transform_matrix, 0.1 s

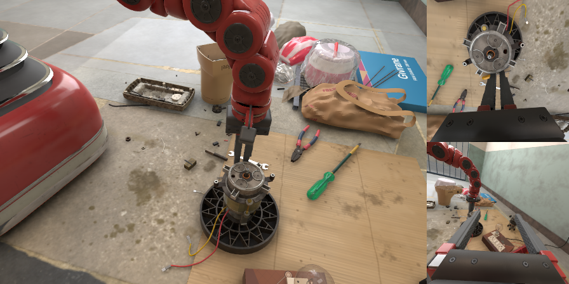R 677 -183 388, 32 94 -7, 93 -30 21, 80. L 643 231 146, -1 0 -100, -89 -46 1, 7. Camera 772 -127 572, -35 62 -70, 86 51 2
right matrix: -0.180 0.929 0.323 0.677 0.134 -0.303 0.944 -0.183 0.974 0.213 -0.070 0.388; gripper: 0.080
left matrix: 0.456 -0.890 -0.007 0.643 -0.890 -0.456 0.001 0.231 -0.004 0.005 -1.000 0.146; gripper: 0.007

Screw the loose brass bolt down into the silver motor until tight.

right matrix: -0.182 0.928 0.324 0.677 0.134 -0.303 0.943 -0.183 0.974 0.215 -0.070 0.388
left matrix: 0.210 -0.978 -0.002 0.644 -0.978 -0.210 -0.003 0.231 0.003 0.003 -1.000 0.146; gripper: 0.022
